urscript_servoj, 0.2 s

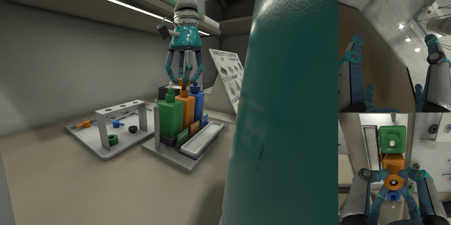R joints 103 115 -99 132 -75 83 -94, 286 -437 173, 1 1 -100, 61 -79 0, 27, tips 0 -21 122, 19 0 122, 0 20 122, -22 0 122. L joints 84 96 -58 114 -66 103 -48, 358 397 278, 0 0 -100, 0 -100 0, 126, tips 0 73 123, 73 0 123, 0 -73 123, -73 0 123. Torso joints 477. Base. Head -60 20. Camera 123 -80 221, 47 -81 -35, -86 -51 0
servoj([1.7934, 2.0092, -1.7336, 2.3068, -1.3109, 1.4411, -1.6356]) # right
rq_move(200) # right
set_thumb([0.000, -0.021, 0.122]) # right
set_index([0.019, 0.000, 0.122]) # right
set_middle([0.000, 0.020, 0.122]) # right
set_ring([-0.022, 0.000, 0.122]) # right
servoj([1.4723, 1.6683, -1.0127, 1.9867, -1.1568, 1.7964, -0.8419]) # left
rq_move(0) # left
set_thumb([0.000, 0.073, 0.123]) # left
set_index([0.073, 0.000, 0.123]) # left
set_middle([0.000, -0.073, 0.123]) # left
set_ring([-0.073, 0.000, 0.123]) # left
set_torso([0.477])
set_base([0.000, 0.000, 0.0000])
set_head([-1.0393, 0.3574])

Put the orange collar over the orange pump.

servoj([1.7813, 2.0097, -1.7410, 2.3111, -1.3225, 1.4258, -1.6359]) # right
rq_move(229) # right
set_thumb([0.000, 0.000, 0.111]) # right
set_index([-0.009, 0.000, 0.104]) # right
set_middle([0.000, -0.010, 0.103]) # right
set_ring([0.007, 0.000, 0.105]) # right
set_base([0.000, 0.000, 0.0001])
